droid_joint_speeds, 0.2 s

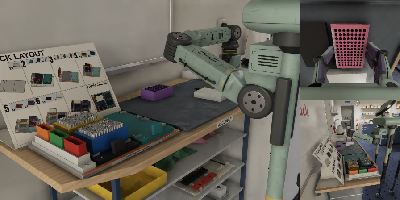R joints -4 111 84 100 68 92 -8, 548 -372 29, 0 0 -100, -100 -1 0, 84. Torso joints 581. Base. Camera -168 905 403, 66 -69 -29, -73 -69 -2

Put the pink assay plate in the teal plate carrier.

[-0.09, 0.14, -0.18, -0.04, -0.17, 0.15, 0.05, 0.38, 0.000, 0.000, 0.000, 0.00]
